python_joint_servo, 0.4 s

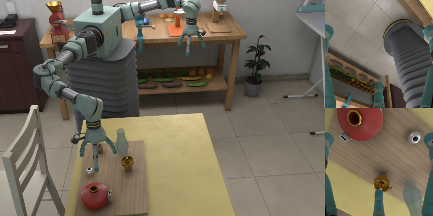R joints 91 97 -101 82 -124 89 29, 295 -728 164, 5 -18 -98, -36 91 -18, 142, tips 0 -82 147, 71 41 147, -71 41 147. L joints 105 21 -92 83 -115 117 -66, 537 83 336, 0 0 -100, 0 -100 0, 142, tips 0 82 147, 71 -41 147, -71 -41 147. Torso joints 426. Base. Camera 822 -1618 1107, -21 79 -57, 97 25 -1
right.servo_j([1.595, 1.700, -1.766, 1.434, -2.171, 1.550, 0.512])
right.gripper.move(0.142)
right.move_thumb(0.000, -0.082, 0.147)
right.move_index(0.071, 0.041, 0.147)
right.move_middle(-0.071, 0.041, 0.147)
left.servo_j([1.839, 0.361, -1.609, 1.450, -2.009, 2.033, -1.155])
left.gripper.move(0.142)
left.move_thumb(0.000, 0.082, 0.147)
left.move_index(0.071, -0.041, 0.147)
left.move_middle(-0.071, -0.041, 0.147)
torso.move(0.426)
base.move(0.000, 0.000, 0.000)

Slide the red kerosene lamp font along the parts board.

right.servo_j([1.479, 1.565, -1.904, 0.973, -1.815, 1.214, 0.225])
